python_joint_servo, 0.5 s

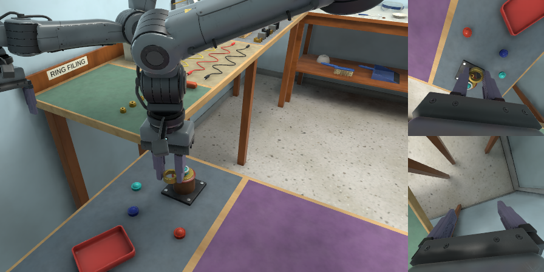R joints 16 3 30 84 26 -97 42, 480 -460 99, 13 10 -99, 99 -12 12, 94. L joints 70 10 -101 74 -70 -15 -10, 464 32 89, 0 0 -100, 29 -96 0, 32. Torso joints 612. Base. Camera 855 318 515, -73 -39 -57, -47 88 1
right.servo_j([0.286, 0.045, 0.520, 1.471, 0.445, -1.691, 0.731])
right.gripper.move(0.094)
left.servo_j([1.224, 0.178, -1.769, 1.293, -1.228, -0.255, -0.173])
left.gripper.move(0.032)
torso.move(0.612)
base.move(0.000, 0.000, 0.000)

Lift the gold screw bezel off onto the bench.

right.servo_j([0.287, 0.045, 0.520, 1.470, 0.445, -1.691, 0.730])
left.servo_j([1.159, 0.049, -1.886, 0.957, -1.065, -0.151, -0.580])
left.gripper.move(0.021)
